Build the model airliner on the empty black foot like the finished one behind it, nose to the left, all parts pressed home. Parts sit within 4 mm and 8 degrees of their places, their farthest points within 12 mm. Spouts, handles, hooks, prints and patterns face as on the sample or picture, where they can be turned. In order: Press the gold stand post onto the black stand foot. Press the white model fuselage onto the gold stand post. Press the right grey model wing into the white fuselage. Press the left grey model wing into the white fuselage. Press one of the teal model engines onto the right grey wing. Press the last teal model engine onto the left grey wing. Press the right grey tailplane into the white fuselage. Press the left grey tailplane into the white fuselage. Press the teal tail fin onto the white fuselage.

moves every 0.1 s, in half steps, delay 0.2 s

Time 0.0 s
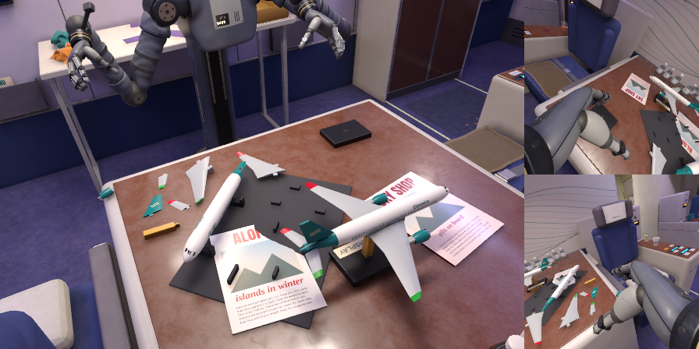C539 R375611513568560459460484410096t515488623i521606624m504606625r487607622l472604602e368659583 L537612542476558422403483518096t515512623i521394624m504394625r487393622l472396602e566629631

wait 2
Li501500500r500511501l500502501
Li502500500m501500500r500542494l502524507
Li502500500m502500500r502563467l506554496
Lr503551448l507561468
Lr502523457l505538455
Ll501511465
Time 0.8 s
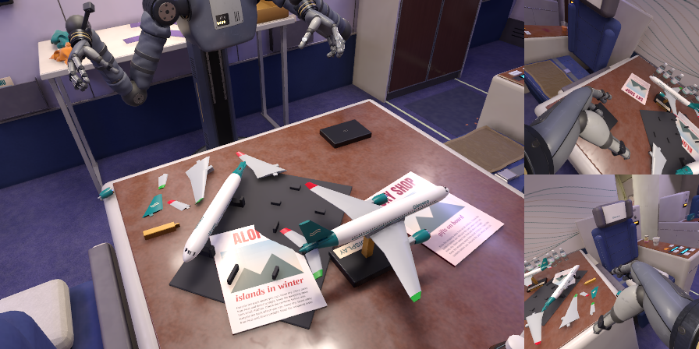C539 R375611513568560459460484410096t515488623i521606624m504606625r487607622l472604602e368659583 L537612542476558422403483518096t515512623i523395624m505394625r488438613l474423609e566629631

Ll500500486
Lr500500498l500499494
Lr500500498
Ri501500500r500489501l500498501 Lr500500498
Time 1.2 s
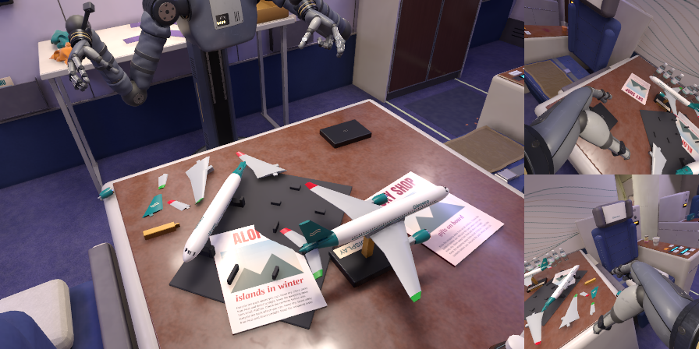C539 R375611513568560459460484410096t515488623i521606624m504606625r487607622l472604602e368659583 L537612542476558422403483518096t515512623i523394624m506394625r490461570l478462563e566629631

Ri502500500m501500500r500458494l502476507 Lr500500498
Ri502500500m502500500r502437467l506446496 Lr500500498
Rm502500500r503450447l507439468
Rr502477457l505462455 Lr500499499
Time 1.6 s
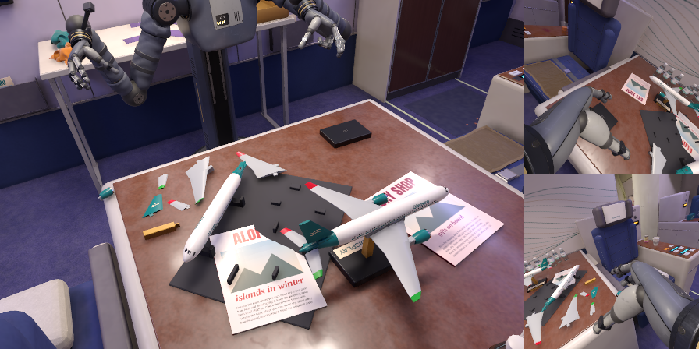C539 R375611513568560459460484410096t515488623i523605624m504606625r487577620l473589608e368659583 L537612542476558422403483518096t515512623i523394624m506394625r490461568l478461560e566629631

Rl501489465
Rl500500486
Rt500501500i501498501m500499500r500501495l500501494
R507502499501498503500t500509501i500488501m500491500
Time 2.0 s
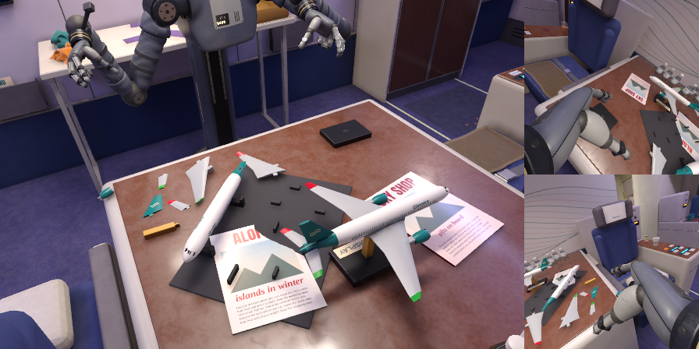C539 R375611513568560459460484410096t515488623i523606624m506606625r490539571l478538564e368659583 L537612542476558422403483518096t515512623i523394624m506394625r490460567l478461560e566629631

R516508499502494505500t500511501i500486501m500488500e491498513
R531516495503486508500t500514501i500489500m500488500e480494528
R548524493505478512500t500512500i500490499m500488500e481494524
R563530491505474516500t500513500i500489500m500488500e488494507
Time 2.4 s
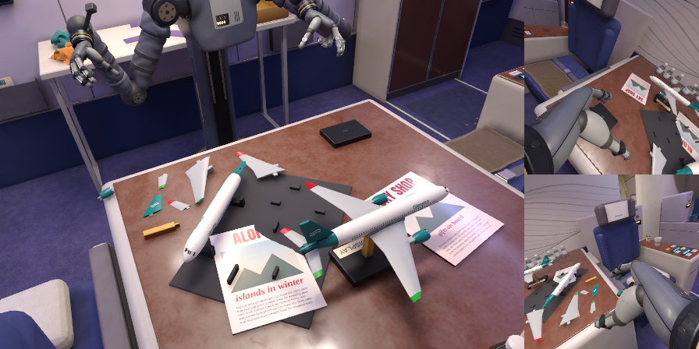C539 R377612513568563461463484409082t515497624i523593626m506596625r490540566l478539560e367659584 L537612542476558422403483518096t515512623i523394624m506394625r490460567l478461560e566629631

R571532488506470519500t500513500i500488500m500488500e491494496
R576536486506468519500t500513500i500488500m500488500
R575536488508468520500t500510500i500493500m500488500
R577536489508468520500t500503500i500495500m500495500
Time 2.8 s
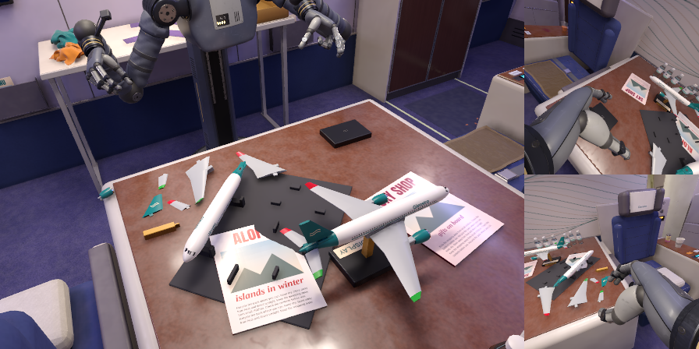C539 R391619512566572478484485402052t515513624i523579625m506582625r490540566l478539560e364658586 L537612542476558422403483518096t515512623i523394624m506394625r490460567l478461560e566630631

R577536489506468519500t500502500i500497500m500496500
R577538489506468519500t500499500i501500500m500499500
R577536489508468520500t500509498i500496499m500494498r500500499l501500499
R572534489506470519500t500503500i500499500m500499500r501500500
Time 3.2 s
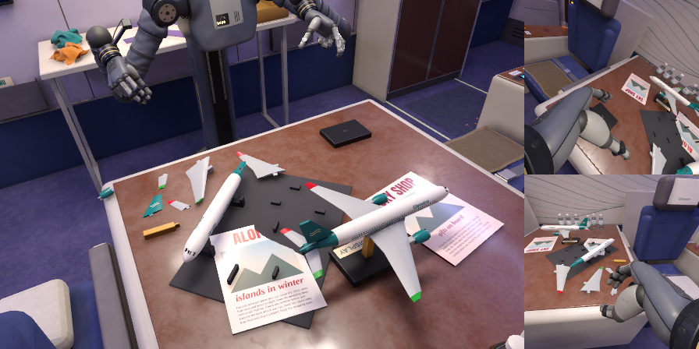C539 R407627510557582498510490401038t515520624i523572625m506573625r490540566l478539560e361655582 L537612542476558422403483518096t515512623i523394624m506394625r490460567l478461560e566629631

R566532488505474516500t501510498i499494499m500495499r500500499l500500499
R554526491505478513500t500499501i500501501m500501501r500500501
R538516495503484508500t500497501m500502501
R521508497500492504500l500500501
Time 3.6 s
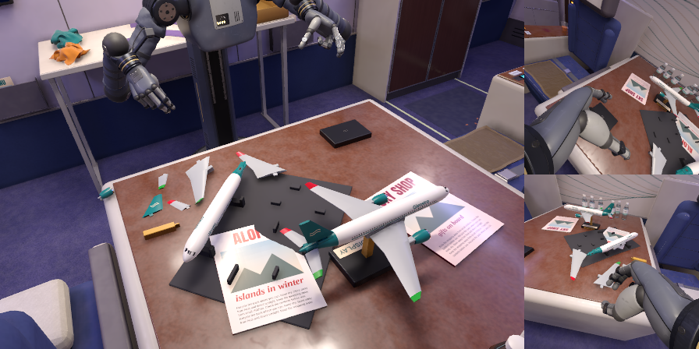C539 R422635509544589513532498405027t516527623i523569625m506569625r490540566l479539559e358649573 L537612542476558422403483518096t515512623i523394624m506394625r490460567l478461560e566629631

Ri500501500
R500498500500500500500
Rr500500499
hold
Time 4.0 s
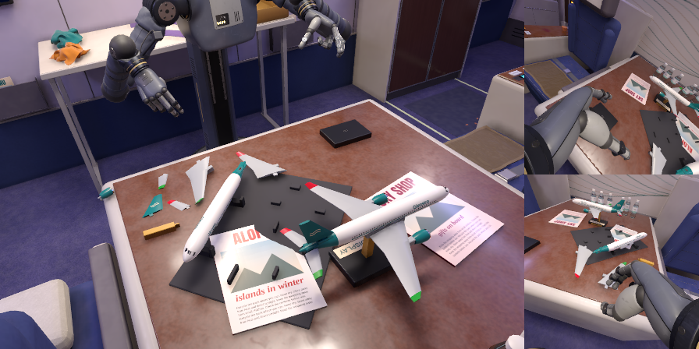C539 R425637508540590516537500407034t515522625i524571626m506572626r490540567l478539560e358647569 L537612542476558422403483518096t515512623i523394624m506394625r490460567l478461560e566629631

R500500500
B500500499
B500500492
B500500481
B500500467
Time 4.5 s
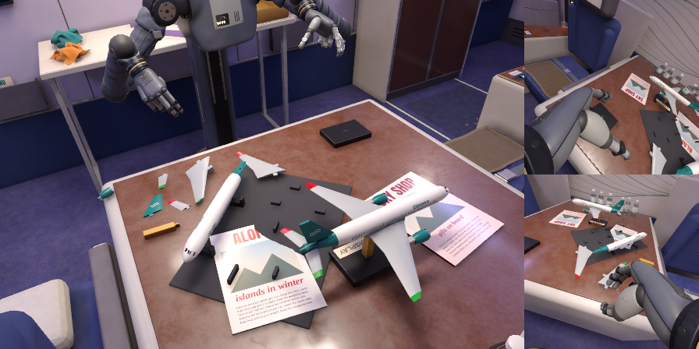C539 R425637508541590516537500407034t515522625i524572626m506572626r490540566l478539560e358647569 L537612542476558422403483518096t515512623i523394624m506394625r490460567l478461560e566629631

R496500500 L496500498 B500500454
B500500444
B500500436
L498498499 B500500429
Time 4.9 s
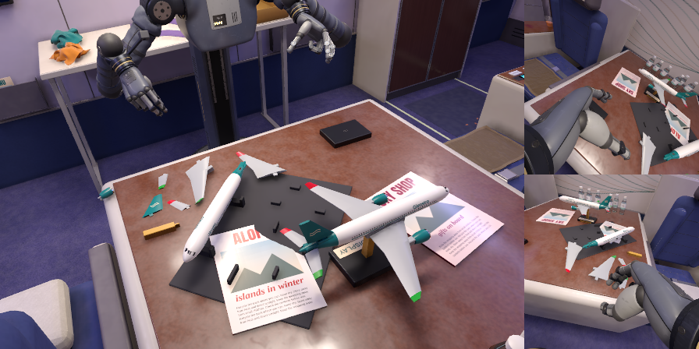C539 R410637511542590512527500404034t515522625i524572626m506572626r490540566l478539560e351647576 L525612532467558425406483528096t515512623i523394624m506394625r490460567l478461560e565629620

R499500502500502500500 B500500424
B500500423
B500500424
B500500426
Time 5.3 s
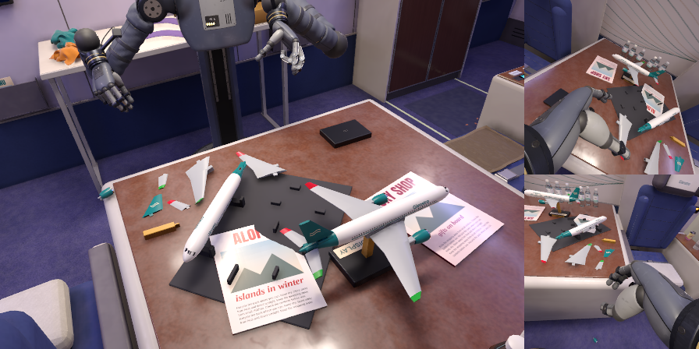C539 R382637522544590502505500400034t515522625i524572626m506572626r490540566l478539560e339647597 L499612517452558434414483548096t515512623i523394624m506394625r490460567l478461560e557629596

B500500430
R500500500 B500500438
B500500448
L502500501 B500500459
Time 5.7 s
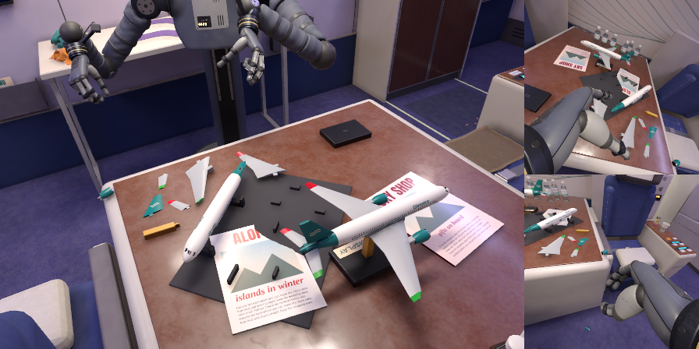C539 R357637538543590493483500401034t515522625i524572626m506572626r490540566l478539560e331647622 L470612509439558446426483565096t515512623i523394624m506394625r490460567l478461560e543629572

R503500499 B500500470
R504500497 L504500500 B500500483
R504498497500498500500 L504500500 B503500495
B513500501
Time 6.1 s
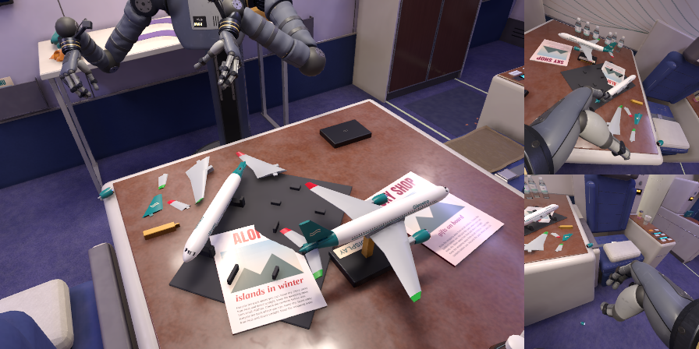C539 R346637548542590488472500404034t515522625i524572626m506572626r490540566l478539560e329647637 L455612507434558453434483573096t515512623i523394624m506394625r490460567l478461560e533629560

B528500501
R499504493 B542500500
B552500500
B557500500
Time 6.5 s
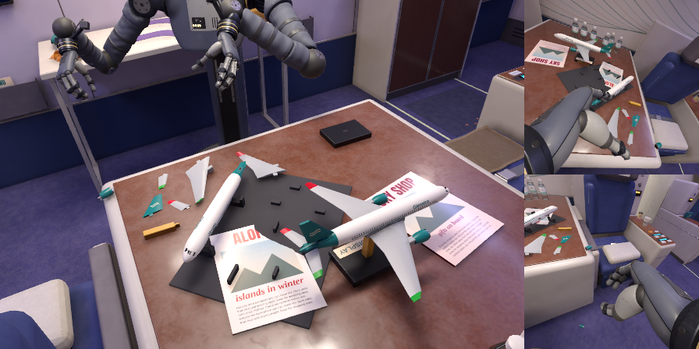C539 R345636541542590487473499404034t515522625i524572626m506572626r490540566l478539560e328647632 L454611500433558453434484573096t515512623i523394624m506394625r490460567l478461560e532629554

B558500500
B553500500
B543500500
B529500500
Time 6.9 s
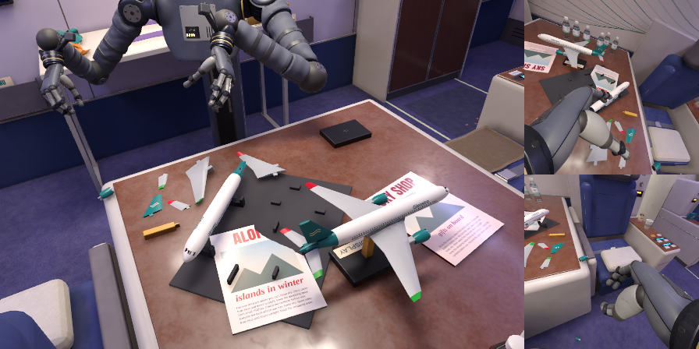C539 R343637516542590488473500404034t515522625i524572626m506572626r490540566l478539560e326647609 L452612475433558453434483573096t515512623i523394624m506394625r490460567l478461560e530629531

B514500500
B503500504
B499500511
B499500520
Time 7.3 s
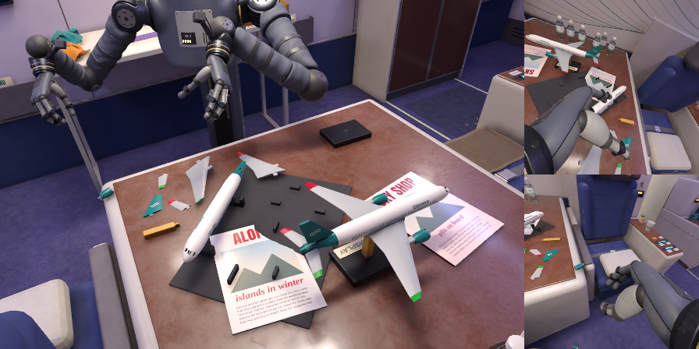C539 R342637505542590488473500404034t515522625i524572626m506572626r490540566l478539560e325647595 L451612464433558453434483573096t515512623i523394624m506394625r490460567l478461560e529629517

L504502497 B500500529
R502500496 B500500538
B500500547
R502498501 B500500554
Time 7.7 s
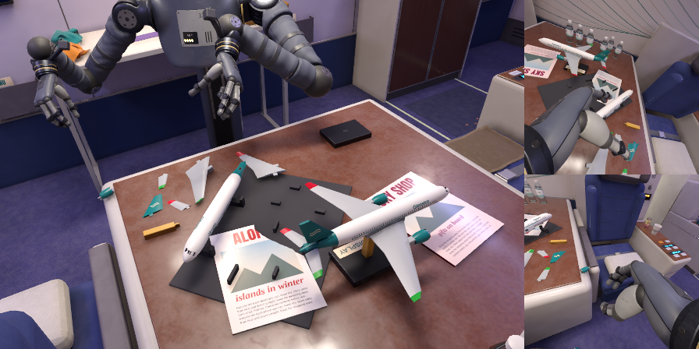C539 R349637500543590491479500402034t515522625i524572626m506572626r490540566l478539560e326647589 L461612465437558449429483569096t515512623i523394624m506394625r490460567l478461560e533629522

L502500501 B500500560
R503500499 B500500566
L502500501 B500500571
B500500576
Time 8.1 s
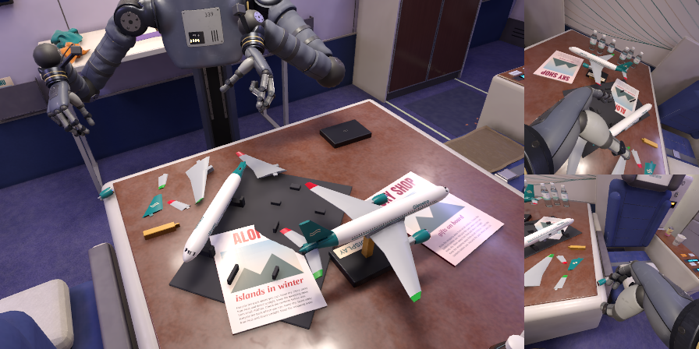C539 R367637486544590498496500400034t515522625i524572626m506572626r490540566l478539560e329647571 L483612471446558439419483556096t515512623i523394624m506394625r490460567l478461560e545629537

B500500579
R500500500 B500500582
L502500501 B500500583
B500500583
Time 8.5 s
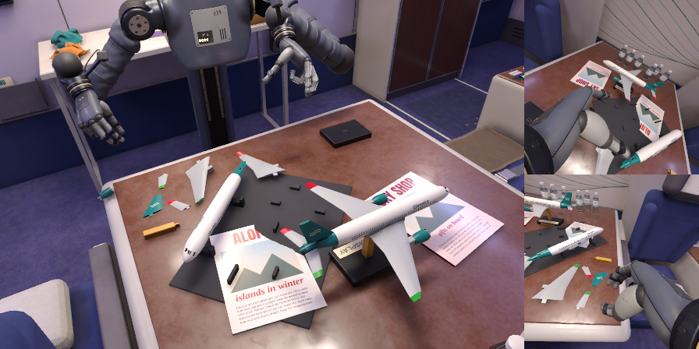C539 R396637472543590508519500402034t515522625i524572626m506572626r490540566l478539560e339647547 L512612484461558428408483536096t515512623i523394624m506394625r490460567l478461560e557629562

B500500583
B500500581
B500500579
B500500575
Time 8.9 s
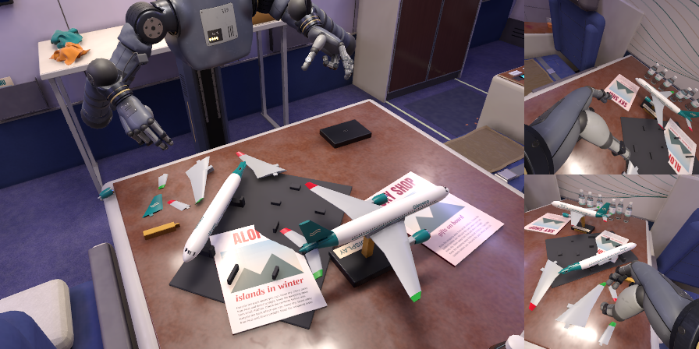C539 R430637465540590518542500409034t515522625i524572626m506572626r490540566l478539560e356647524 L540612505480558421402483513096t515512623i523394624m506394625r490460567l478461560e563630592

B500500570
L498500499 B500500564
B500500558
B500500551
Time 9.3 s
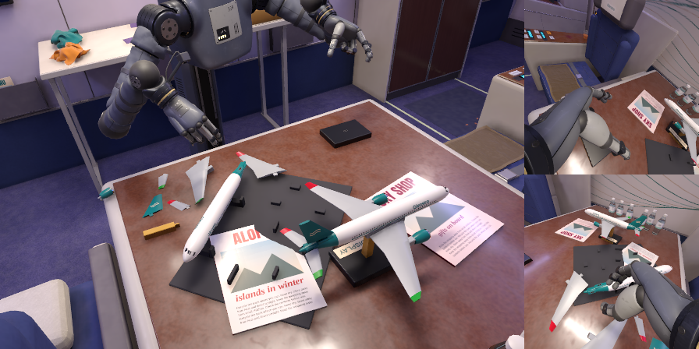C539 R460637466535590527561500421034t515522625i524572626m506572626r490540566l478539560e376647507 L559612529498558419402483491096t515512623i523394624m506394625r490460567l478461560e563630620

B500500544
R498500499 B500500535
L498498499 B500500527
B500500517
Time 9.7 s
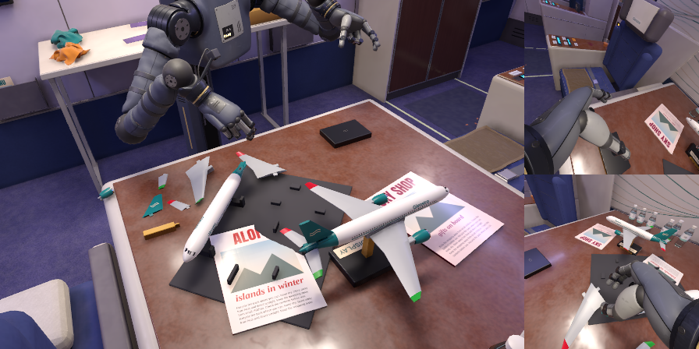C539 R480637470531590531572500430034t515522625i524572626m506572626r490540566l478539560e392647498 L568612547510558419404483477096t515512623i523394624m506394625r490460567l478461560e559630639

R496500500 L497500496 B500500509
L499500497
hold
hold
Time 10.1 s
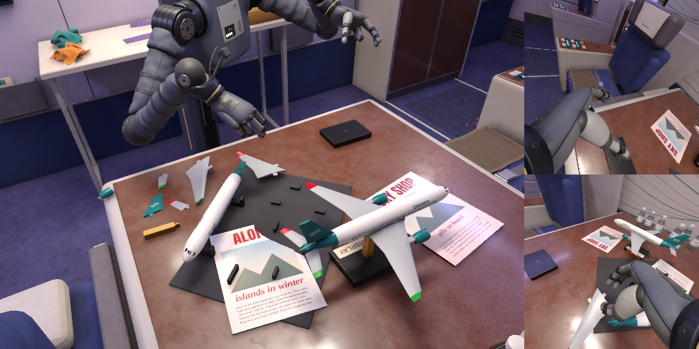C539 R485637472529590533575500434034t515522625i524572626m506572626r490540566l478539560e398647496 L570612552513558420405483472096t515512623i523394624m506394625r490460567l478461560e556630645

R490504493500502500500
R478510482500504500500
R458518468500508500500
R442524455500512500500
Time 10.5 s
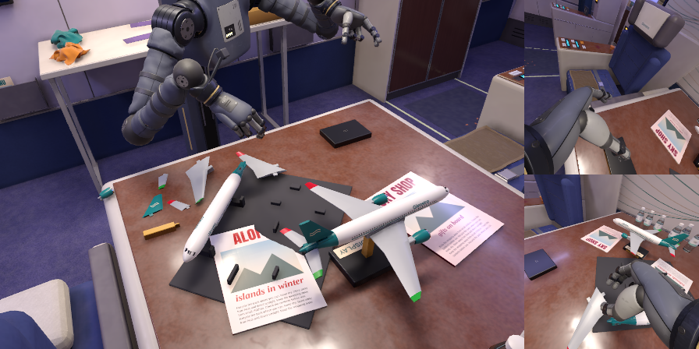C539 R484637471530590533574500433034t515522625i524572626m506572626r490540566l478539560e397647496 L570612552513558420405483472096t515512623i523394624m506394625r490460567l478461560e556630645

R430528447500514500500
R426530443500514500500
R423534439500514500500
R423534439499514502500
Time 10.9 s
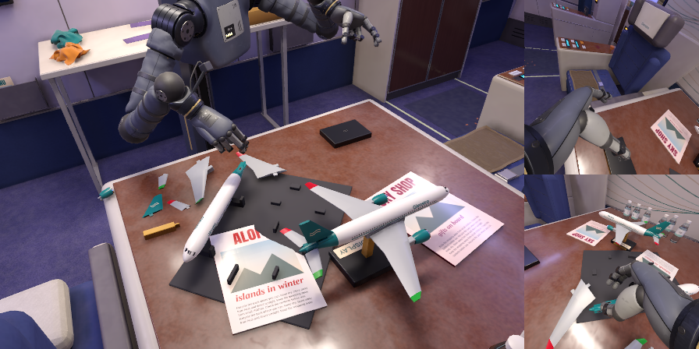C539 R471643461533590530568500427034t515522625i524572626m506572626r490540566l478539560e392650503 L570612552513558420405483472096t515512623i523394624m506394625r490460567l478461560e556630645

R422534441499516502500
R422532441499516502500
R423532439500516500500
R423532439500516500500
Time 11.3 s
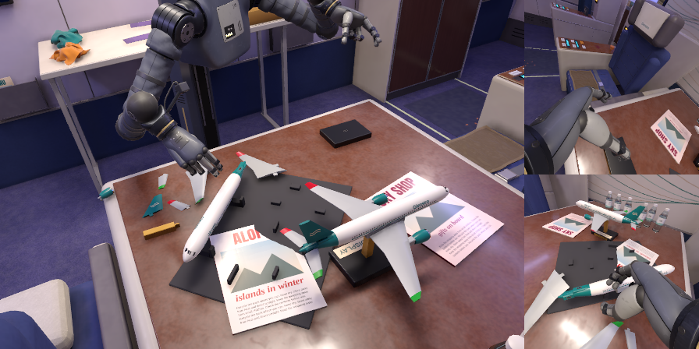C539 R455650448536590526559500420034t515522625i524572626m506572626r490540566l478539560e387651509 L570612552513558420405483472096t515512623i523394624m506394625r490460567l478461560e556630645

R421534439499516502500
R421534439499516502500
R423532439499516502500
R424532442499514502500
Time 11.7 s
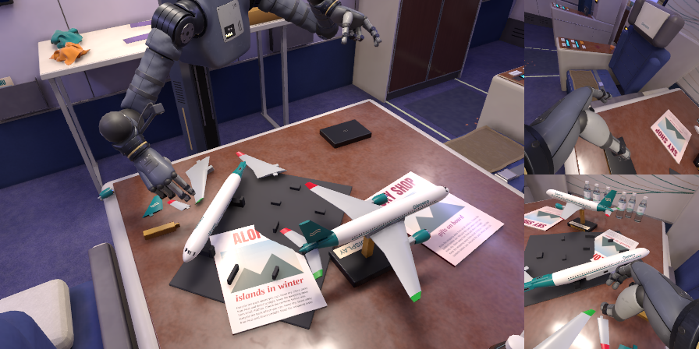C539 R438657434538590522550500413034t515522625i524572626m506572626r490540566l478539560e385650511 L570612552513558420405483472096t515512623i523394624m506394625r490460567l478461560e556630645

R428530447500514500500
R437526451500512500500
R453518463499510502500
R470512476 L500500500
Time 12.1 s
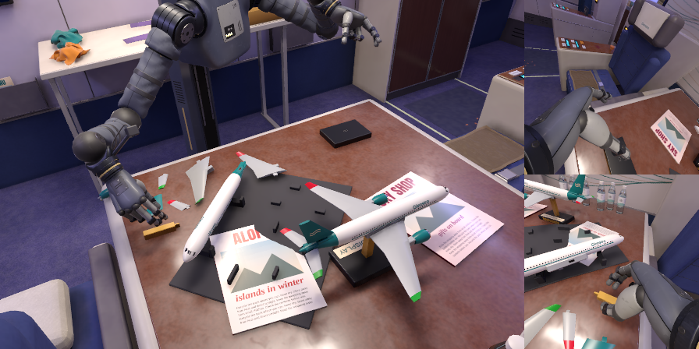C539 R422664422541589519540501409034t515522625i524572626m506572626r490540566l478539560e384648509 L570612552513558420405483472096t515512623i523394624m506394625r490460567l478461560e556630645

R486506488497504501500
hold
hold
hold
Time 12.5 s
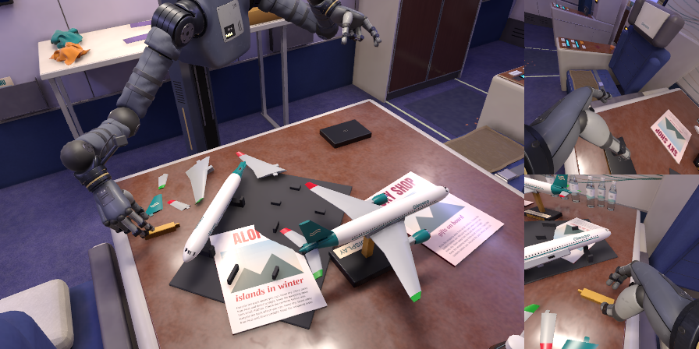C539 R417666417541590516537500407034t515522625i524572626m506572626r490540566l478539560e383646506 L570612552513558420405483472096t515512623i523394624m506394625r490460567l478461560e556630645

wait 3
R502500501
hold
R502498501
hold
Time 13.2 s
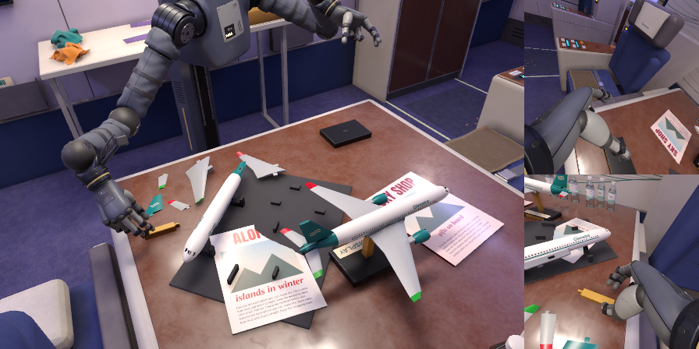C539 R417666417541590516537500407034t515522625i524572626m506572626r490540566l478539560e383647507 L570612552513558420405483472096t515512623i523394624m506394625r490460567l478461560e556630645

hold
R500506500
R500512500
R499518502
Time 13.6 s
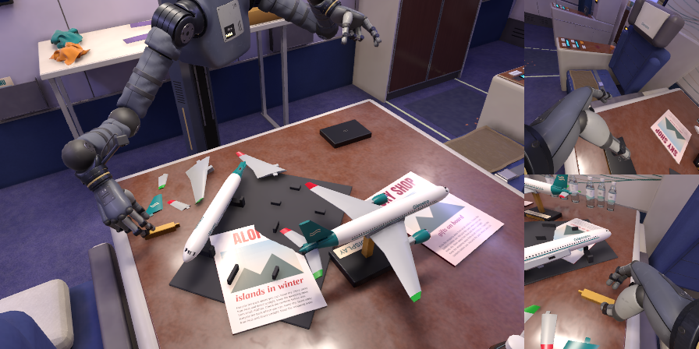C539 R417666417541590516537500407034t515522625i524572626m506572626r490540566l478539560e384647507 L570612552513558420405483472096t515512623i523394624m506394625r490460567l478461560e556630645

R499524502
R500528500
R498528499502500501500
R498524499
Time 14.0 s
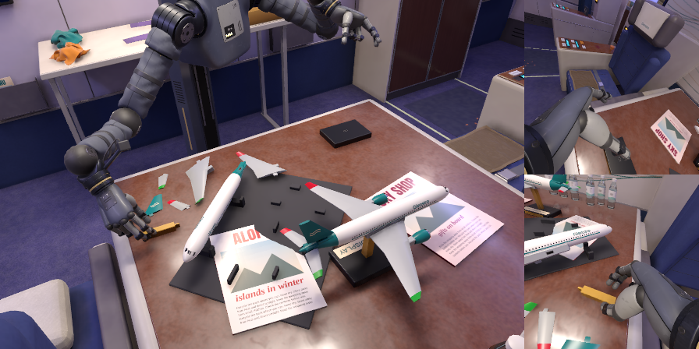C539 R417670417541590516537500407034t515522625i524572626m506572626r490540566l478539560e384648508 L570612552513558420405483472096t515512623i523394624m506394625r490460567l478461560e556630645

R500518500
R499512502
R499510502
hold
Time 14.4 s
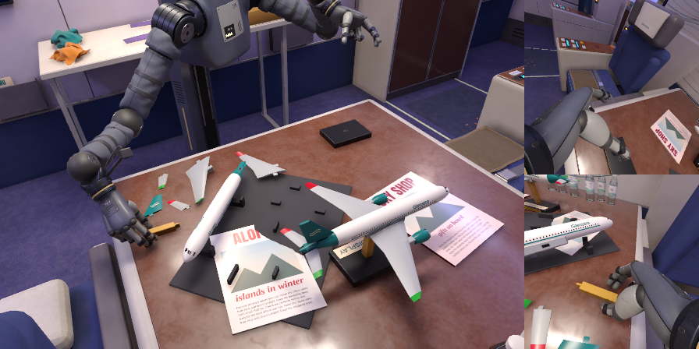C539 R417675417541590516537500407034t515522625i524572626m506571625r490540566l478539560e385649508 L570612552513558420405483472096t515512623i523394624m506394625r490460567l478461560e556630645

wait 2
Rt500506500i500494500m500496501
hold
Rt500506500i500494500m500495501
Rt500505500i500494500m500495500
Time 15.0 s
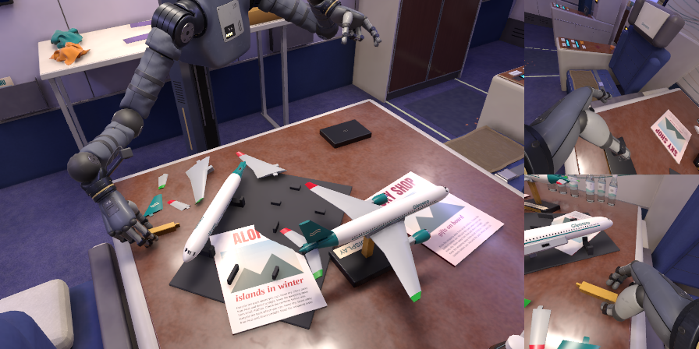C539 R417675417541590515537499407032t515523625i524570626m506571625r490540566l478539560e385649508 L570612552513558420405483472096t515512623i523394624m506394625r490460567l478461560e556630645

R500510504503500499500t500505500i500494500m500494500
Rt500505500i500494500m499494500
R499508502t500505500i500494500m499495500
Rt500500499i500499499m499495500
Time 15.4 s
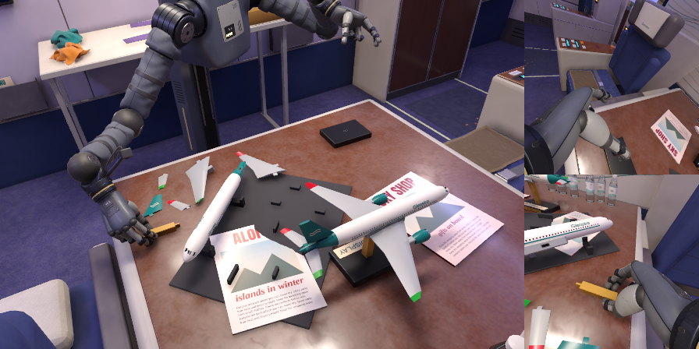C539 R417675417541590515537499407019t515531625i524562626m507566625r490540566l478539560e385649508 L570612552513558420405483472096t515512623i523394624m506394625r490460567l478461560e556630645

Rt500500499m500495500
Rm500495500
Rt500507498i499495499m500499499l501500499
Rt501517496i499491498m499496498r500500498l501500498
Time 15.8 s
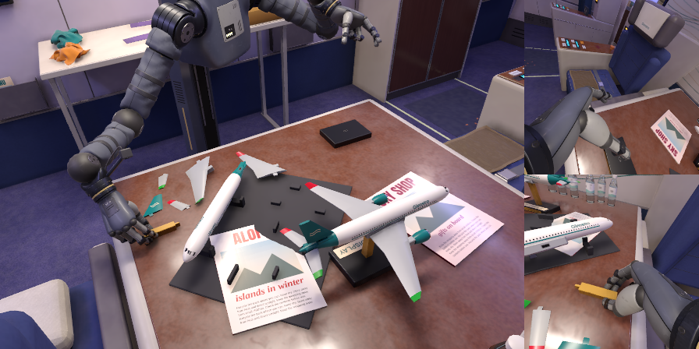C539 R417675417541590515537499407015t515531625i524560626m507561625r490540566l478539560e385649508 L570612552513558420405483472096t515512623i523394624m506394625r490460567l478461560e556630645

Rt502524492i498488496m499493496r500500497l501500497
Rt503524491i498488495m499491496r500500497
R498504504m499490496r500500497l501500497
R499498502t503522492i498487496r500500497
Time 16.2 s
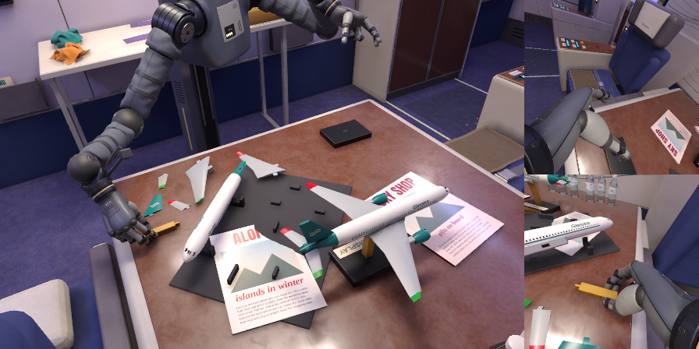C539 R417675417541590516537499407012t515533624i524559626m507561624r490540564l479539558e385649508 L570612552513558420405483472096t515512623i523394624m506394625r490460567l478461560e556630645

R499486502r500500497l500500498
R500472500t503519493i498488496m499492497r500500497l500500498
R500462500t502516495i497490497m500494498l500500498
R500460500r500501497l500501498
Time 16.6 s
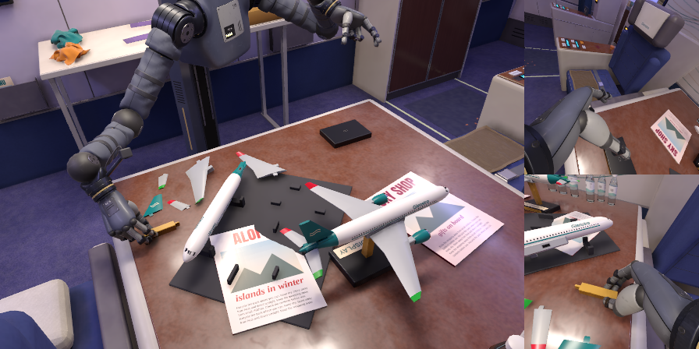C539 R417674417541590516537500407012t515533624i525559626m506561625r490540561l479539555e385649508 L570612552513558420405483472096t515512623i523394624m506394625r490460567l478461560e556630645

R500466500l500501498
R500476500
R500486500
Rt503516495i499490496r499501499l500501499
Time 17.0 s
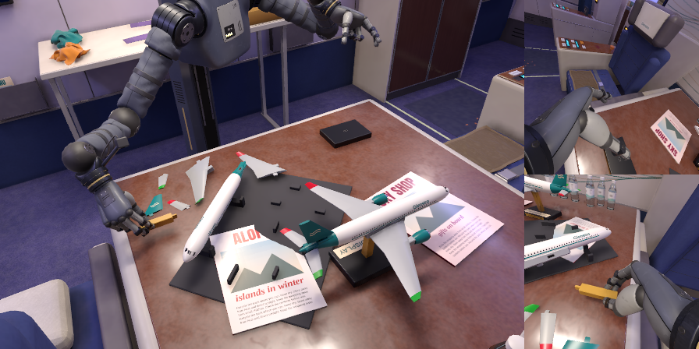C539 R417666417541590516537500407012t515533624i523559626m507561625r490541557l479540552e384647507 L570612552513558420405483472096t515512623i523394624m506394625r490460567l478461560e556630645

hold
hold
Rr500502499l500501500
Lt500496501i500507501m500504500
